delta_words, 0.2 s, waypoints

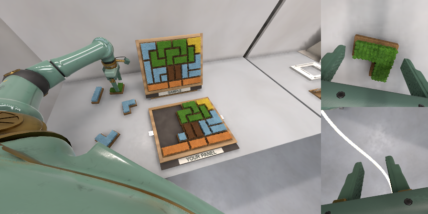R 492 343 -132, 1 100 0, 67 -1 74, 36. L -255 444 491, 0 100 0, 7 0 -100, 90. Base. Head 26 54. Camera 486, 0 81 58, 100 0 0

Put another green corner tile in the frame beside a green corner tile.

R right 1 down 1 ccw 1 L down 10 tipaway 0 B500500500
